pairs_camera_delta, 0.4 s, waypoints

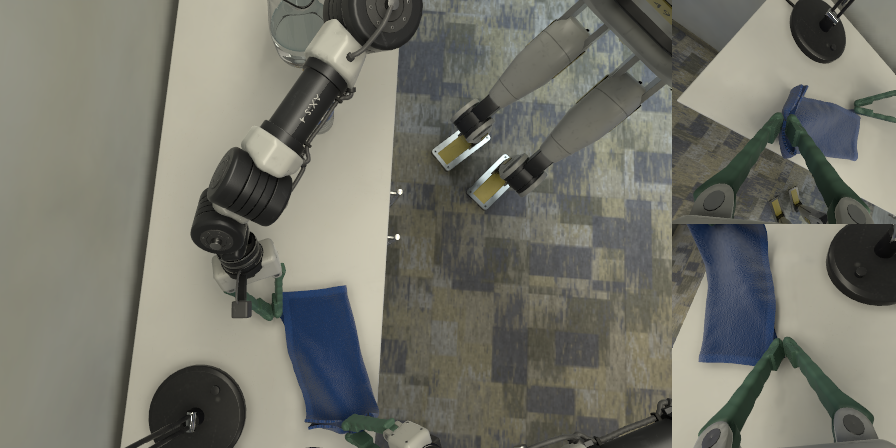R -116 154 826, 18 64 75, -95 32 -5, 0. L 30 338 756, -58 2 81, -27 -95 -17, 4. Camera 859, 1 -13 -99

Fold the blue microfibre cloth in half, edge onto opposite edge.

R: position x=+0 y=+0 z=+2 | L: position x=+0 y=+7 z=+0 rotation rx=-0.1 ry=+0.0 rz=-0.1 grip=-2
